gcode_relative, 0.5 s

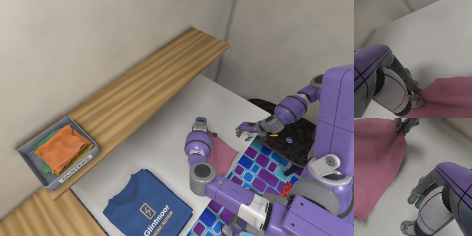R 342 -203 858, -9 6 -99, 100 -1 -9, 30, tips 15 24 124, 21 69 125, 4 70 125, -13 69 122. L 559 -102 839, 0 -7 -100, -52 85 -6, 0, tips 16 -34 124, 21 -48 125, 4 -46 125, -12 -47 121. Base. Camera 304 435 1826, 36 -42 -83, -76 -65 0

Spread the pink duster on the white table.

T1 G91 G1 X3.9 Y22.5 Z-3.3 A0.0 B0.0 C0.0 S30.6
T2 G91 G1 X36.8 Y21.4 Z5.4 A-1.8 B-0.7 C5.2 S0.0
